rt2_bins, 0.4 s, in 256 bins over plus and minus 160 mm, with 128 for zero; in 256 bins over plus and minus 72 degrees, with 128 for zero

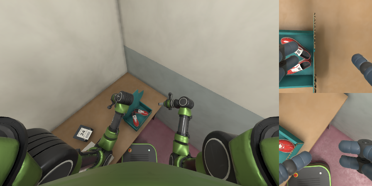R 470 -229 254, 42 -1 -91, 1 -100 2, 35, tips 0 -27 129, 12 25 131, -12 25 131. L 413 170 316, -3 17 -99, 66 74 11, 78, tips 0 48 145, 12 -47 146, -12 -47 147. Base. Head 0 57. Camera 102 -1 1002, 54 0 -84, 0 -100 0

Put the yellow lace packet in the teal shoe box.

0 128 128 128 128 128 128 183 128 128 128 128 128 128 128 128 128 88 199 99 125 129 169 97 128 128 128 128 128 128 128 128 128 128 128 128 128 128
